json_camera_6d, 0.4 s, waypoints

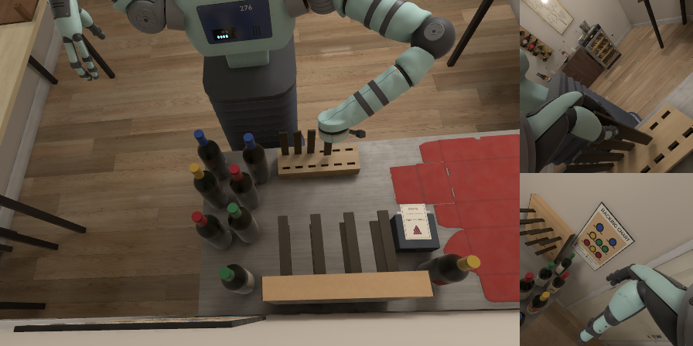R -318 -231 636, 12 39 91, 2 92 -39, 81, tips 13 -10 103, 18 89 104, 3 90 105. L 219 -133 1028, 12 43 90, 1 90 -43, 4, tips 13 -31 105, 18 -49 105, 3 -48 106. Base. Camera 1140, -12 -39 -91
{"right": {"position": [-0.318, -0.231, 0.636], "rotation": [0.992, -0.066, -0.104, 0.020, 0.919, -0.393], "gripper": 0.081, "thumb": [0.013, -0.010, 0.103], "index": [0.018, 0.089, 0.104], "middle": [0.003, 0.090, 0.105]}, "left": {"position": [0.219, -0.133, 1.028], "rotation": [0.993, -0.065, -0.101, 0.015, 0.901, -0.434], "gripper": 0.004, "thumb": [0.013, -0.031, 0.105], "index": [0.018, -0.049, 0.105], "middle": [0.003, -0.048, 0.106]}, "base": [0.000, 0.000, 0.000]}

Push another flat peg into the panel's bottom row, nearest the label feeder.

{"right": {"position": [-0.317, -0.231, 0.635], "rotation": [0.993, -0.066, -0.103, 0.020, 0.919, -0.393], "gripper": 0.081, "thumb": [0.013, -0.010, 0.103], "index": [0.018, 0.089, 0.104], "middle": [0.003, 0.090, 0.105]}, "left": {"position": [0.248, -0.085, 0.997], "rotation": [0.992, -0.065, -0.105, -0.029, 0.702, -0.712], "gripper": 0.000, "thumb": [0.013, -0.037, 0.103], "index": [0.018, -0.046, 0.104], "middle": [0.004, -0.045, 0.105]}, "base": [0.000, 0.000, 0.000]}
